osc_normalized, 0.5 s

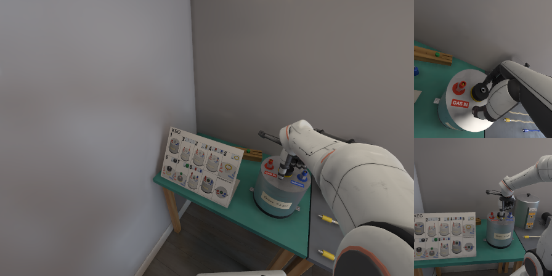R 493 -204 245, 1 -1 -100, 67 -74 1, 46, tips 21 22 177, 21 116 178, 9 62 105, -14 58 92, -31 56 82. Base. Camera 27 153 787, 79 -3 -61, -4 -100 0

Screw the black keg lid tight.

[-0.160, -0.074, 0.000, 0.000, 0.000, 0.000, 0.39, 0.000, 0.000, 0.000, 0.004, -0.030, -0.006, 0.000, 0.000, 0.000, 0.000, -0.007, 0.008, 0.002, 0.000, 0.007, 0.000, 0.000, 0.000]
